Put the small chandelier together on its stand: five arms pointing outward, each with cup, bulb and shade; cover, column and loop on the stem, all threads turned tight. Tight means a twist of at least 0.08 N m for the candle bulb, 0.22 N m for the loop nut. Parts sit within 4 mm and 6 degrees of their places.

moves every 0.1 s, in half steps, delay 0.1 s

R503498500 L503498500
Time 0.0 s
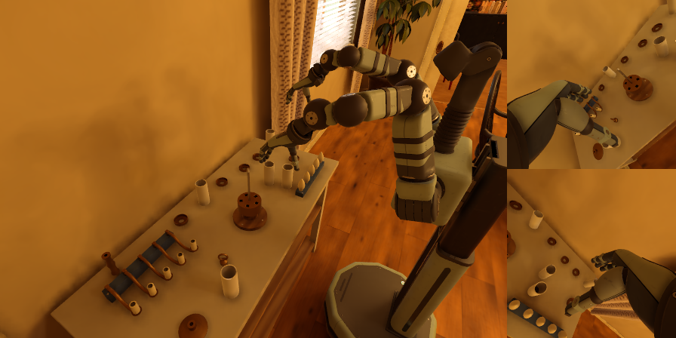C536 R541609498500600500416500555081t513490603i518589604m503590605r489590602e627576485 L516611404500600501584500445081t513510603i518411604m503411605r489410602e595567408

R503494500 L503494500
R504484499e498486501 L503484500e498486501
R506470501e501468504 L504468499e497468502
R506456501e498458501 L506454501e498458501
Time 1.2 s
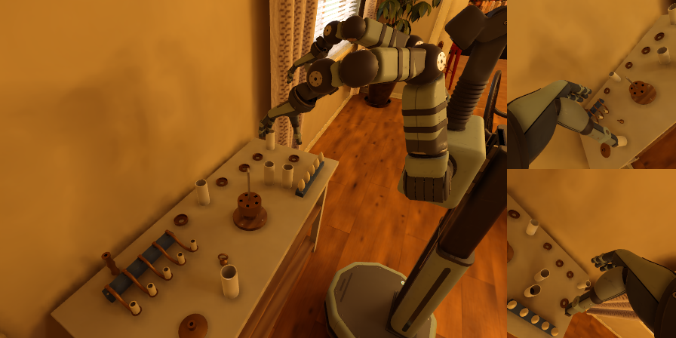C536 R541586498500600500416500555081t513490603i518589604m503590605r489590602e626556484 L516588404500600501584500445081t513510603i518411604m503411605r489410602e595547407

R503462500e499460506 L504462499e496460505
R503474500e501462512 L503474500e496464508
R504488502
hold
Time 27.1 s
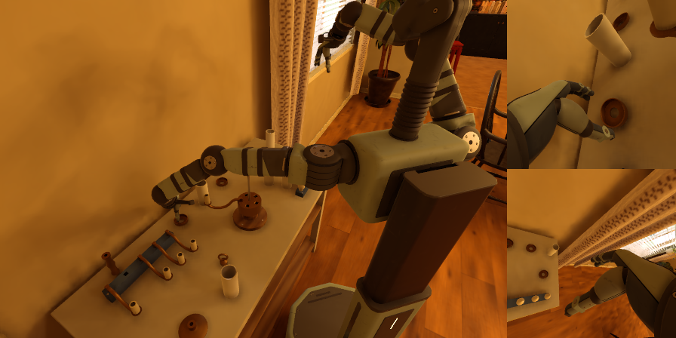C536 R565579521500600500475500597081t513489603i520589604m505590605r491534555e620547454 L416700445500600500525500403070t512502604i520419605m505419605r492466555e470612409

L504496499
hold
L504498499
L506508501
L505522504
L506540505
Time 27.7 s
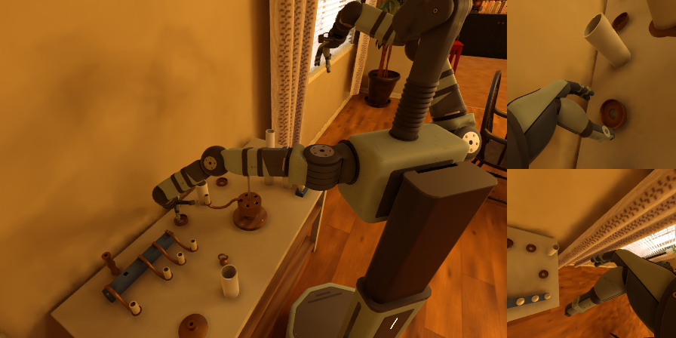C536 R565579521500600500475500597081t513489603i520589604m505590605r491534555e620547454 L416702446500600500525500403070t512502604i520419605m505419605r492466555e470613409

L507552502
L506544501
L505526496
L505510496
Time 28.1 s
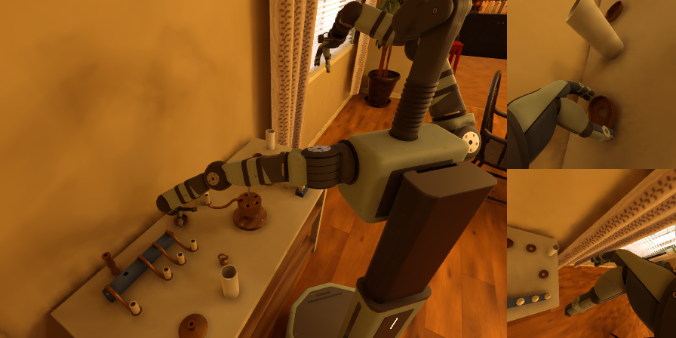C536 R565579521500600500475500597081t513489603i520589604m505590605r491534555e620547454 L416712447500600500525500403070t512502604i520419605m505419605r492466555e471625407

hold
hold
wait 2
Lt500498500i500502500m500502500
Lt500495500i500505500m500505500
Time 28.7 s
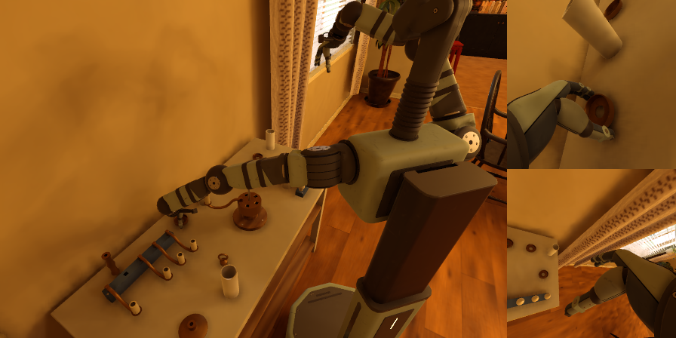C536 R565579521500600500475500597081t513489603i520589604m505590605r491534555e620547454 L416713447500600500525500403070t512502604i520419605m505419605r492466555e472627405

Lt500492500i500508500m500508500
Lt500490500i500510500m500510500
Lt500497500i500502500m500501500
Lt500489500i500504500m500504499r500500499
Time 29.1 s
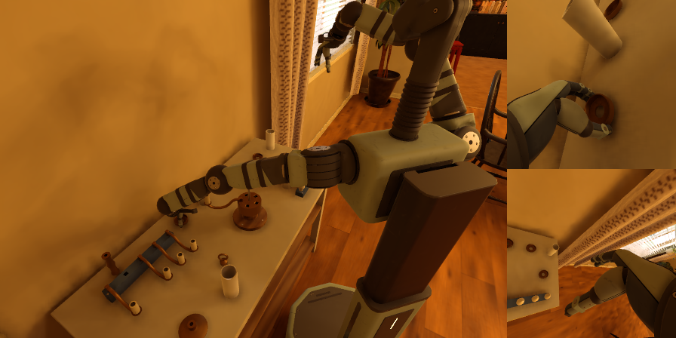C536 R565579521500600500475500597081t513489603i520589604m505590605r491534555e620547454 L416713447500600500525500403056t513495605i520427605m505426605r492466555e472627405

Lt501479498i499508500m500508498r500500497
Lt502475497i499512500m500512498
L506494498r500500498
L507486500t501475496i499514499m500514498r500500498
L510474500r500500498
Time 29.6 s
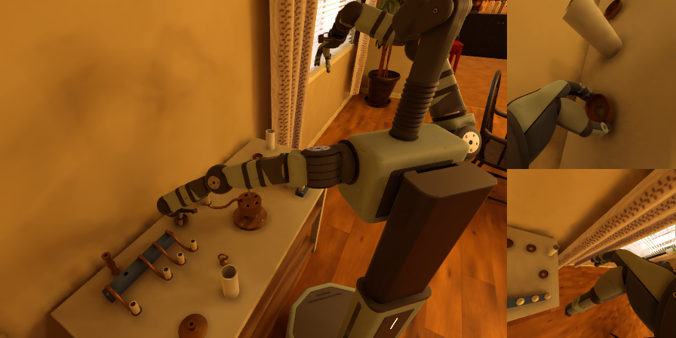C536 R565579521500600500475500597081t513489603i520589604m505590605r491534555e620547454 L416713446500600500525500403053t513493605i520427606m505427605r492466552e472627406

L516452501r500500498
L520432500
L526412501r500500498
L532398499
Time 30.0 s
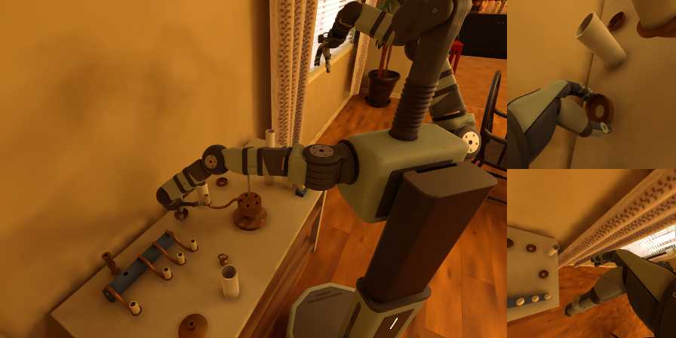C536 R565579521500600500475500597081t513489603i520589604m505590605r491534555e620547454 L419702447500600500525500403053t512493605i520428606m505428605r492466550e471613412

L539390498
L549392499t502475496r500499499
L562408499e543410545
L576428498
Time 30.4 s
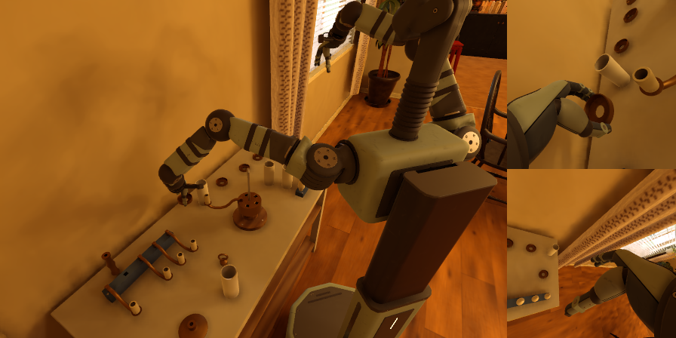C536 R565579521500600500475500597081t513489603i520589604m505590605r491534555e620547454 L427680447500600501525501403053t512493605i520428606m505428605r492465548e475589419

L583454498r500499499
L582476499
L564490499
L544496499
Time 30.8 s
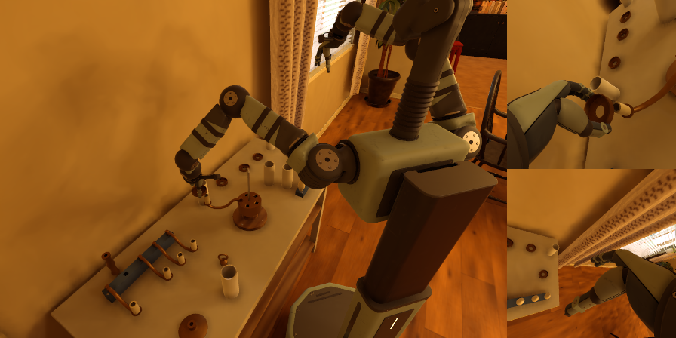C536 R565579521500600500475500597081t513489603i520589604m505590605r491534555e620547454 L444672447500600501525501403053t513493605i520428606m505428605r492464547e485575428

L526498498
L513498498
L507498500
L504498499
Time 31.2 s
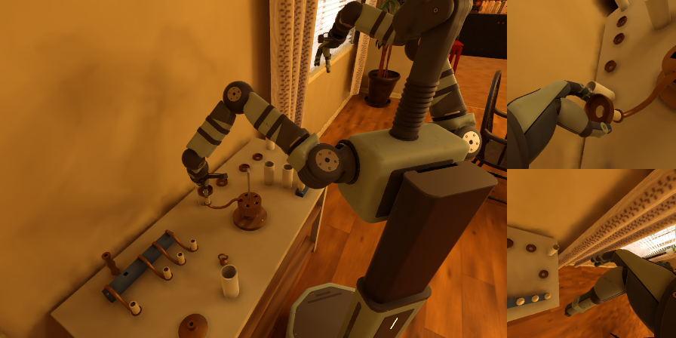C536 R565579521500600500475500597081t513489603i520589604m505590605r491534555e620547454 L448672447500600500525500403053t513493605i520428606m505428605r492464547e488573430

hold
L503498498
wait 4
L502500499
L500500497
hold
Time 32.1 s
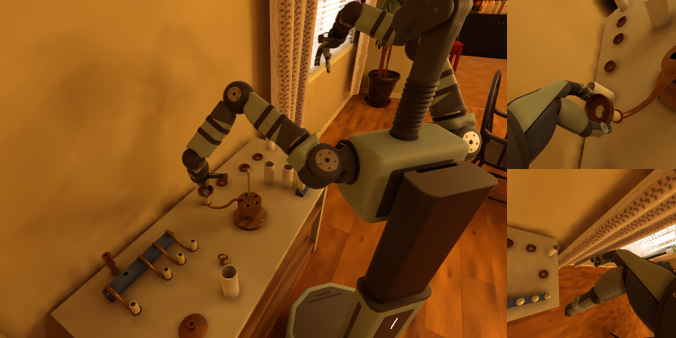C536 R565579521500600500475500597081t513489603i520589604m505590605r491534555e620547454 L448672447500600500525500403053t513493605i520428605m505428605r492464547e488573430

hold
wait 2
L503500498
L503504498500500497500
L500508497
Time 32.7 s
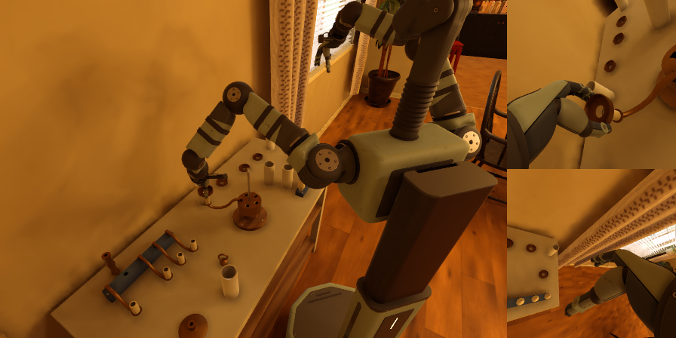C536 R565579521500600500475500597081t513489603i520589604m505590605r491534555e620547454 L448672447500600500525500403053t513493605i520428606m505428605r492464547e488573430

L500510497500500497500
L503510498
L503508498502500499500
L502508499
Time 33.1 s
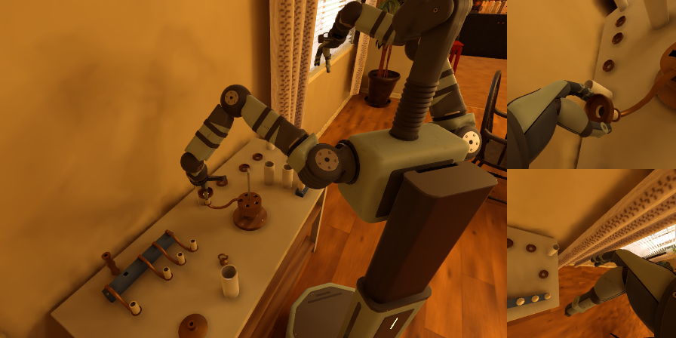C536 R565579521500600500475500597081t513489603i520589604m505590605r491534555e620547454 L448675446503600501525500403053t513493605i520428606m505428605r492464547e486575429

L502508499
L504508499
L504510499
L503510498
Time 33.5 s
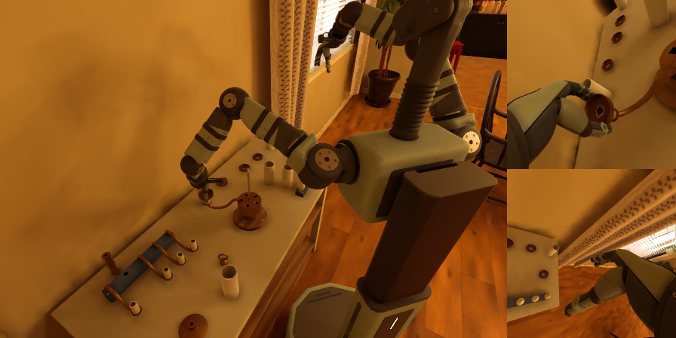C536 R565579521500600500475500597081t513489603i520589604m505590605r491534555e620547454 L448677447503600501525501403053t513493605i520428605m505428605r492464547e485577429

L502508499
L502508499
L503508498
L503510498
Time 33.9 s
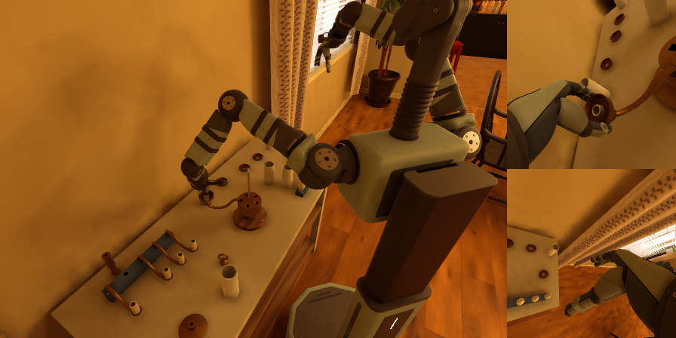C536 R565579521500600500475500597081t513489603i520589604m505590605r491534555e620547454 L448679447503600501525500403053t513493605i520428605m505428605r492464547e484579429

L503510498
L502508499
L502508499
L503508498t503474496i498513499
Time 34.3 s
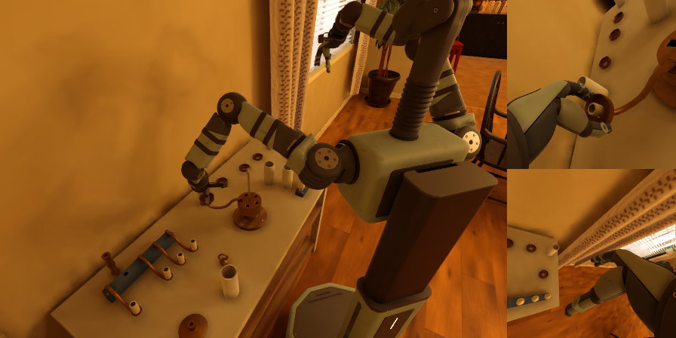C536 R565579521500600500475500597081t513489603i520589604m505590605r491534555e620547454 L448682447503600501525500403053t513493605i520428606m505428605r492464547e483581429

L503508498
L502508499
L503510500
L504510499
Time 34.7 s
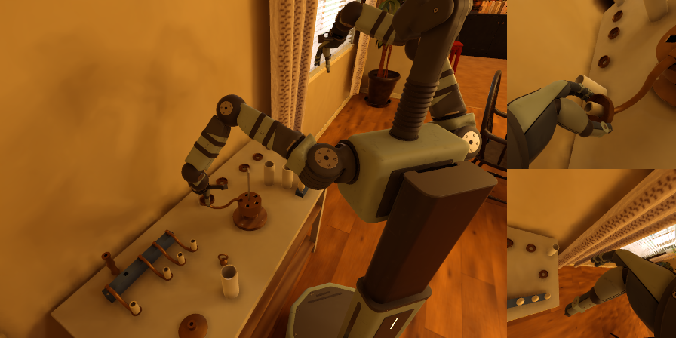C536 R565579521500600500475500597081t513489603i520589604m505590605r491534555e620547454 L448684447503600501525500403053t514493605i520428605m505428605r492464547e482582428

L503508498
L503506498
L503498498
Lt500474496m500512498
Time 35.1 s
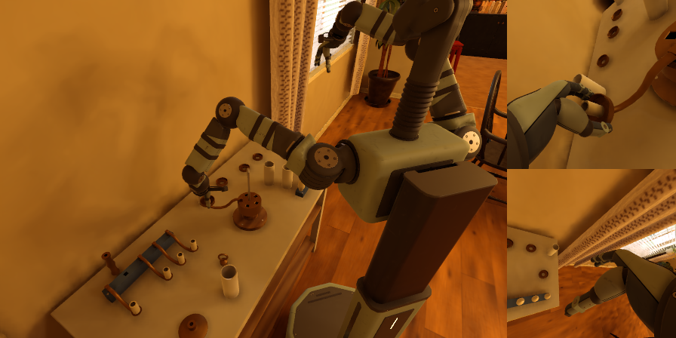C536 R565579521500600500475500597081t513489603i520589604m505590605r491534555e620546454 L448686447503600502525501403053t514493605i520428605m505428605r492464547e482584428

L502498499
hold
hold
hold
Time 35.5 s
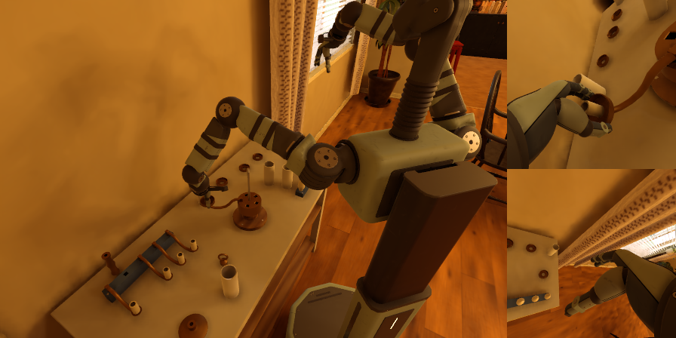C536 R565580521500600500475500597081t513489603i520589604m505590605r491534555e620547454 L448686447503600501525500403053t513493605i520428605m505428605r492464547e482584428

L502496499t500479497i499510499m500510499
Lt500492500i500504500m500504500
L502494499t500501500i500499500m500500499
L503492498m500499500
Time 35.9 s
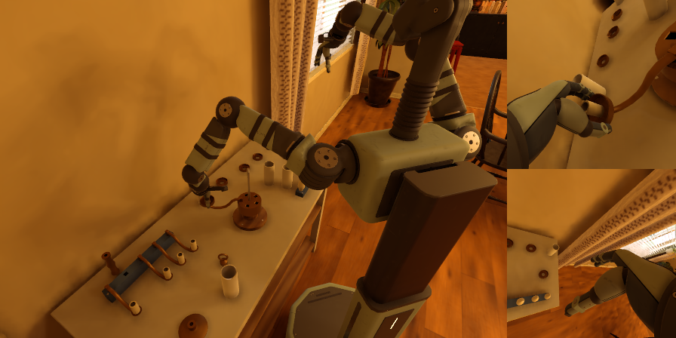C536 R565579521500600500475500597081t513489603i520589604m505590605r491534555e620547454 L448686447503600501525500403054t513494605i520427605m505427605r492464547e482583428

L503486498500498500500i500499500
L501476494500494500500t501500500i500499500m500499500
L498456487500480500500t500502500i500497500m500498500
L492434476498462501500t500507500i500493500m500494500r500501502
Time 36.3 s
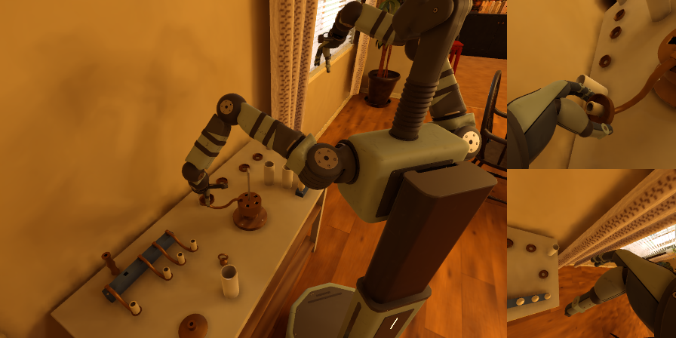C536 R565579521500600500475500597081t513489603i520589604m505590605r491534555e620547454 L448682446503600501528500404058t514496605i520425605m505425605r492464547e483581429

L488412464500440503500r500501504
L481400452500424503500t500504500i500497500r500502505
L475406436500410503500r500501505
L468426427498402501500t499500500r500501504e575458534
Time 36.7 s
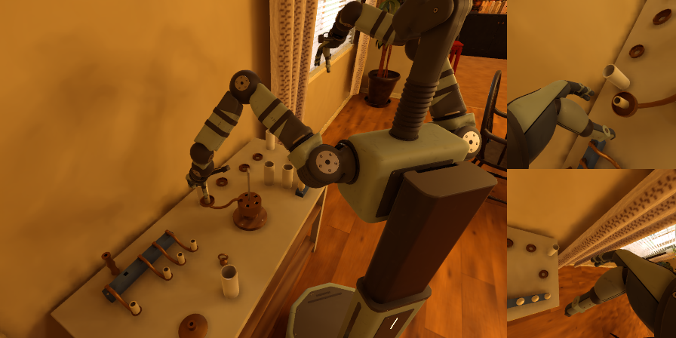C536 R565579521500600500475500597081t513489603i520589604m505590605r491534555e620546454 L444664438502600502569500427070t513502605i520419605m505420605r492466552e493566430

L465468424498398501500r500500503e556496548
L465510424498396501500e530532557
L470556433498398501500
L473590443498398501500
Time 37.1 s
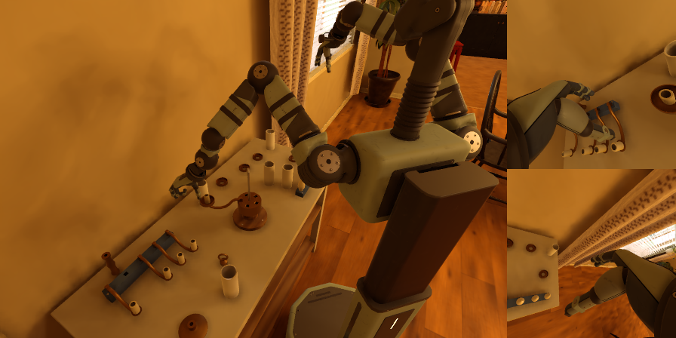C536 R565579521500600500475500597081t513489603i520589604m505590605r491534555e620547454 L437660422500600501600500494070t512502605i520419606m505420605r492466555e505562438

L479612451498398501500
L483620458498400501500
L487612462498410501500
L490592467500424503500
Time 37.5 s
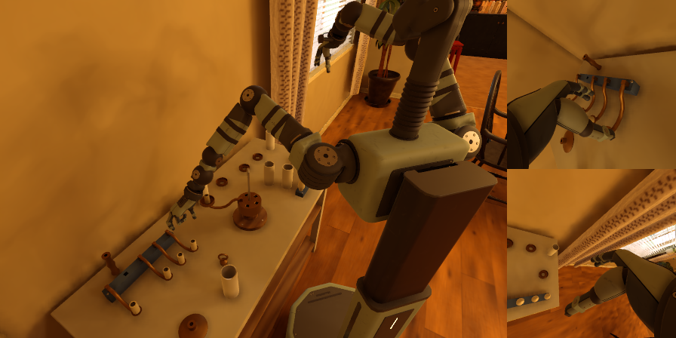C536 R565580521500600500475500597081t513489603i520589604m505590605r491534555e620546454 L432684412501600500578499562070t512502605i520419606m505420605r492466555e499582446

L495564476501446502500
L498538484500466500500
L501518494500484500500
L503504498
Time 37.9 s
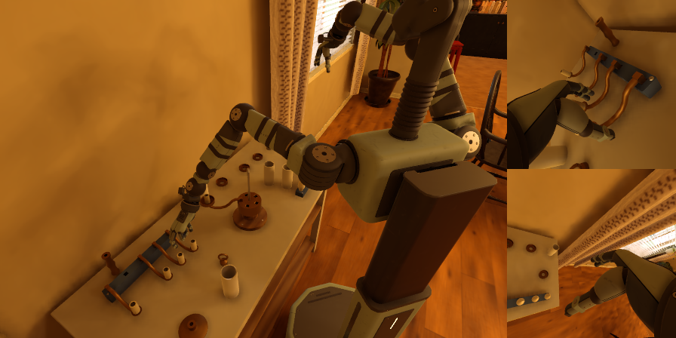C536 R565579521500600500475500597081t513489603i520589604m505590605r491534555e620546454 L430696408501600500552500586070t512502605i520419606m505420605r492466555e490595443

hold
hold
hold
L502506499t500499500i500501500m500502500
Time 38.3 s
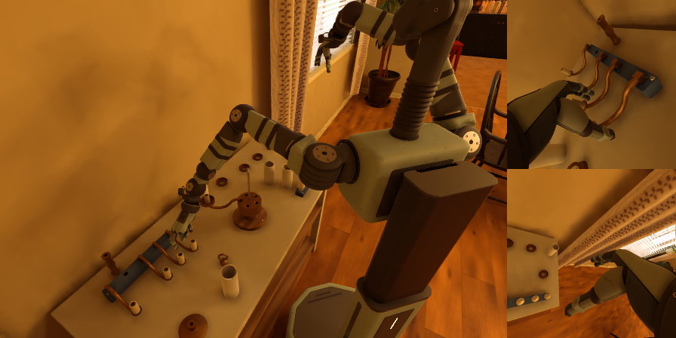C536 R565579521500600500475500597081t513489603i520589604m505590605r491534555e620546454 L430696408500600500551500586070t512502605i520419606m505420605r492466555e490595442

L503516498t500496500i500505500m500505500
L505532496501500502500t500492500i500508500m500508500e497536502
L503544498t500490500i500510500m500510500
L504550499t500490500i500510500m500511500
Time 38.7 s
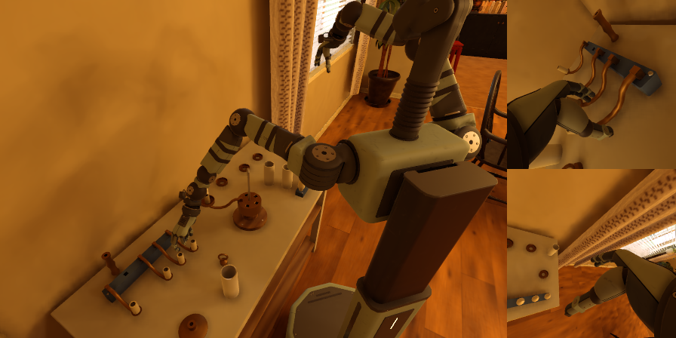C536 R565580521500600500475500597081t513489603i520589604m505590605r491534555e620547454 L430702408500600500551500586058t513496605i520426606m505426605r492466555e489599443

L503548498t500490500i500510500m500511500
L503534498t500491500i500505500m500505500
L503518498t500497500i500505500m500504500
L503506500t500497500
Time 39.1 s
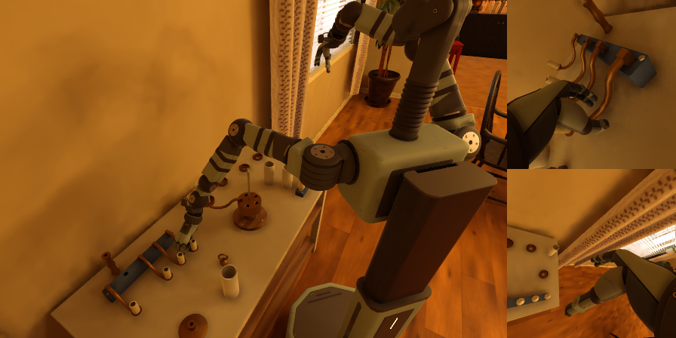C536 R565579521500600500475500597081t513489603i520589604m505590605r491534555e620547454 L430711408500600500551500586036t513485605i520436606m505437605r492466555e488607442

Lt500498499i500503499m500503499
Lt501489498i499506499m500506499r500500498
Lt500499500i500501500m501500500r500500501
Li500499500m500498500r500500501
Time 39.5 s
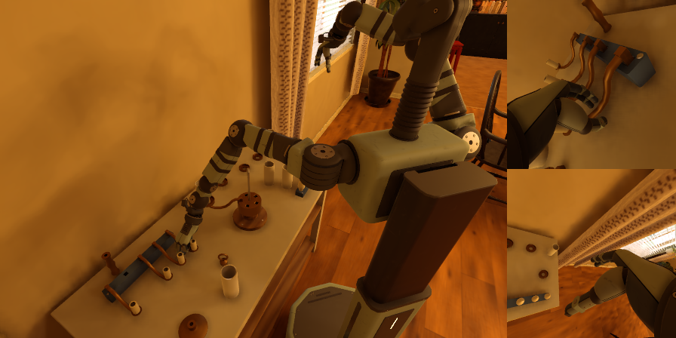C536 R565579521500600500475500597081t513489603i520589604m505590605r491534555e620547454 L430711408500600500551500586025t513479604i520441605m505442605r492466554e488608442

hold
Lm500499500
hold
Lt500498500i500501501m500501501
Lt500494500i500504500m500504500
Lm500505500
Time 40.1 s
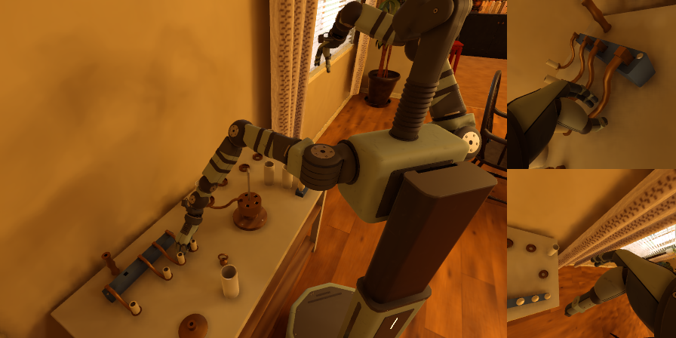C536 R565579521500600500475500597081t513489603i520589604m505590605r491534555e620547454 L430711408500600500551500586027t513480605i520441605m505440605r492466556e488608442

Lt500495500i500505500m500505500
Lt500496500i500504500m500505500
Lt500496500i500504500m500505500
Lt500496500i500505500m500505500
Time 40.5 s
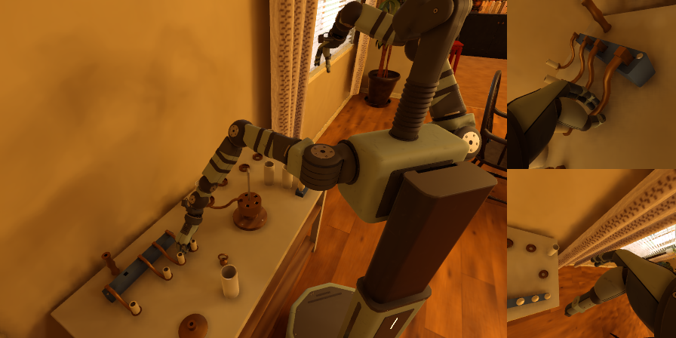C536 R565579521500600500475500597081t513489603i520589604m505590605r491534555e620547454 L430711408500600500551500586017t513475605i520446605m505446605r492466556e488608442

Lt500495500i500504500m500505500
Lt500495500i500505500m500505500
Lt500497499i500501500m500501499
Lt501492497i499503499m499503498r500500498
Lt501486494i499506497m499506496
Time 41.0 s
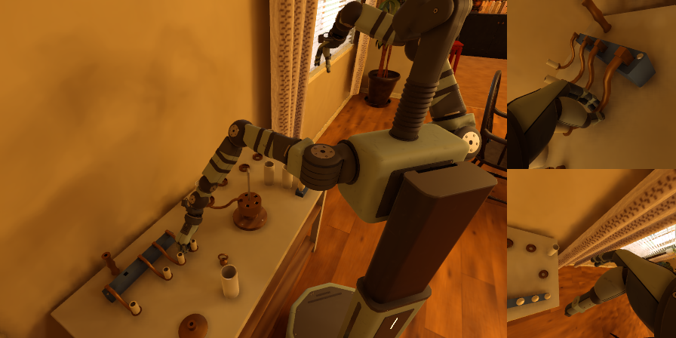C536 R565579521500600500475500597081t513489603i520589604m505590605r491534555e620547454 L430711408500600500551500586009t513472605i520450606m506450606r492466556e488608442

L503498498501500502500t501485494i499507497m499507496r500500497
L502498496505500506500m500508497
L503496498508500511500i499507498r500500498
L503492498506500511500r500500498
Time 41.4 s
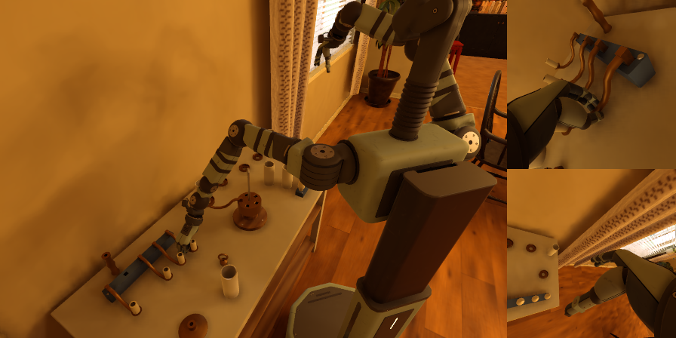C536 R565579521500600500475500597081t513489603i520589604m505590605r491534555e620547454 L430711408497600503551499586007t513470604i520450605m505451605r492466553e488608442

L503490498503500508500r500500498
L502486499
L502480499501500502500r500500498
L502472499
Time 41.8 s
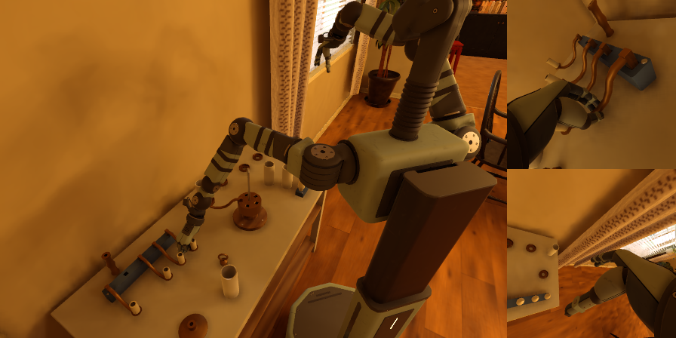C536 R565579521500600500475500597081t513489603i520589604m505590605r491534555e620547454 L430710408493600505551500586007t513471604i520451605m505451605r492466550e488607442

L502468499
L502468499r500499498
L503464500501502502500
L508450504500510500500
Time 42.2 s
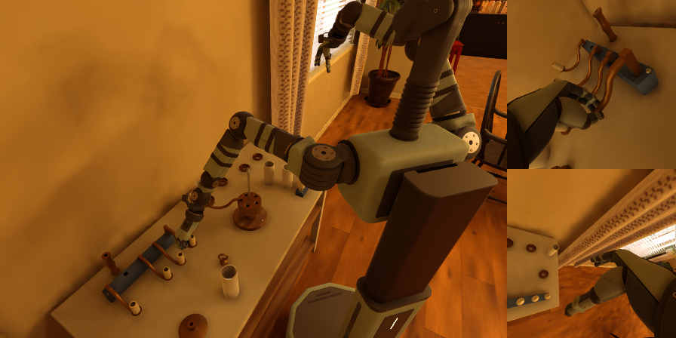C536 R565579521500600500475500597081t513489603i520589604m505590605r491534555e620547454 L430704408493600505551499586007t513470604i520451605m505451605r492465548e489601443

L514432509500522500500e528448517
L524410515500540500500r500499499
L534394522499558498500
L544386529499576498500
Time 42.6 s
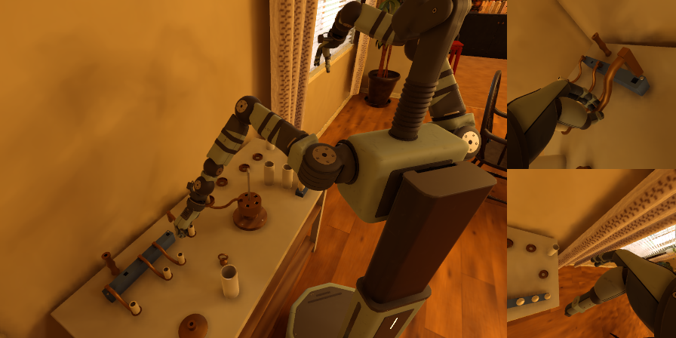C536 R565579521501600500475500597081t513489603i520589604m505590605r491534555e620547454 L434688411494600507569499572007t513470604i520451605m506451605r492464547e495590445

L550384533499588498500
L551384535499594498500
L551388535497594500500
L549390536497594500500
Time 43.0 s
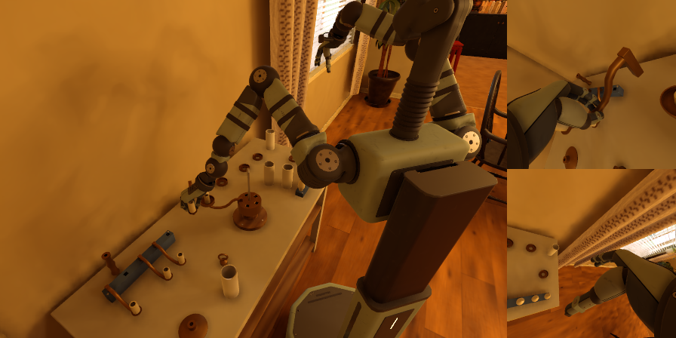C536 R565579521500600500475500597081t513489603i520589604m505590605r491534555e620547454 L444664418499600508599500516007t513470604i520451605m506451605r492464547e506566442

L550390537498594497500e536402408
L556394541498596497500e541418407
L559398546499600498500e543440423
L569416553499600498500e535468456
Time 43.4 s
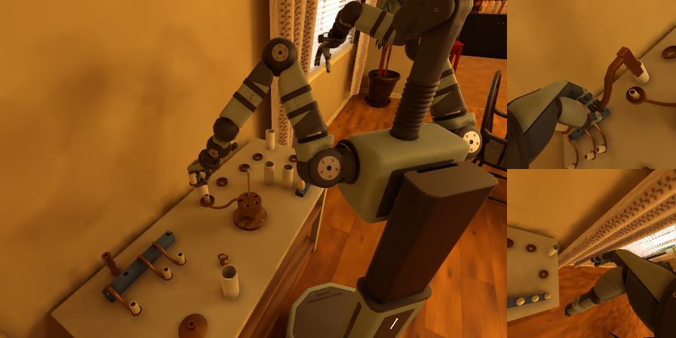C536 R565579521500600500475500597081t513489603i520589604m505590605r491534555e620546454 L455641426503600506586500450007t513470604i520451605m506451605r492464547e515545424

L578436561499602498500e525488494
L589460569497602500500e516500511
L599482576497602500500e511504514
L607494580499600498500
